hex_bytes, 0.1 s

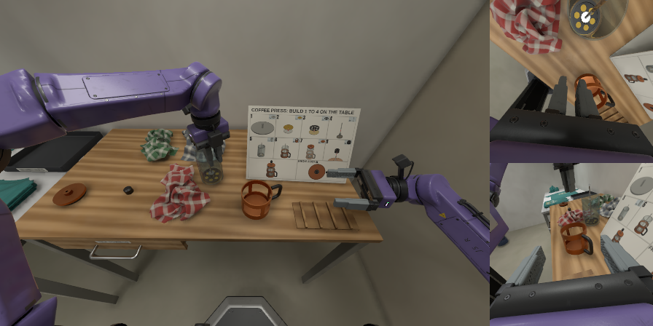R 257 378 280, -97 17 17, 18 0 98, 94. L -92 340 356, 1 100 0, 82 -1 57, 18. Base. Head 0 45. Camera 1403, 0 71 71, 100 0 0

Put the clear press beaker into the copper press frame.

8008008008008008000008D57B0813800800800CDD800800800800800
